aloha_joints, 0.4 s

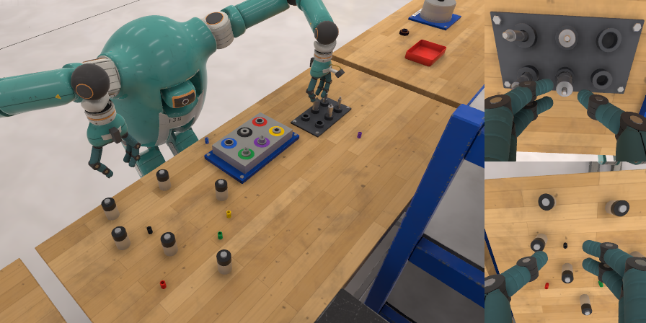R joints 140 106 -92 116 116 -103 -51, 379 -367 1070, -1 0 -100, -3 100 0, 40, tips 0 -29 146, 12 28 146, -12 28 146. L joints 109 99 -83 113 -76 85 -51, 439 373 940, -1 1 -100, 3 -100 -1, 28, tips 0 23 145, 12 -22 147, -12 -22 147. Torso joints 409. Base. Camera 1052 -603 1700, -52 50 -70, 71 71 -2
[1.905, 1.734, -1.445, 1.971, -1.330, 1.481, -0.890, 0.22, 0.000, 0.023, 0.145, 0.012, -0.022, 0.147, -0.012, -0.022, 0.147, 2.436, 1.854, -1.597, 2.029, 2.019, -1.802, -0.896, 0.31, 0.000, -0.029, 0.146, 0.012, 0.028, 0.146, -0.012, 0.028, 0.146, 0.409, 0.000, 0.000, 0.000]

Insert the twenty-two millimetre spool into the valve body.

[1.865, 1.725, -1.460, 1.979, -1.357, 1.433, -0.886, 0.20, 0.000, 0.022, 0.145, 0.012, -0.021, 0.147, -0.012, -0.021, 0.147, 2.436, 1.854, -1.597, 2.029, 2.019, -1.802, -0.896, 0.31, 0.000, -0.029, 0.146, 0.012, 0.028, 0.146, -0.012, 0.028, 0.146, 0.409, 0.000, 0.000, 0.000]
